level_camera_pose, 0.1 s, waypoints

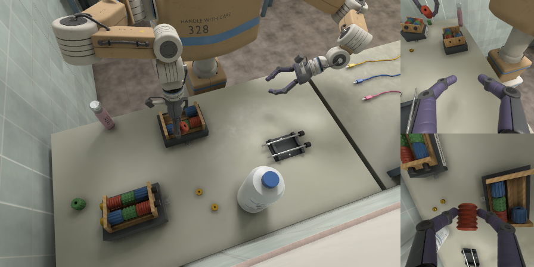R -76 694 363, 2 97 -25, -4 25 97, 34, tips 0 -25 146, 0 26 146. L 278 722 575, -84 54 -6, -7 0 100, 40, tips 0 29 146, 0 -28 147. Base. Camera 882, 0 90 45, 100 0 0
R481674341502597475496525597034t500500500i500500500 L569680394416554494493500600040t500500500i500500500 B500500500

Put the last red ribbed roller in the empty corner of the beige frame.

R478675347489596476490523597019t500512496i500484495 L569680394416554495494501600040
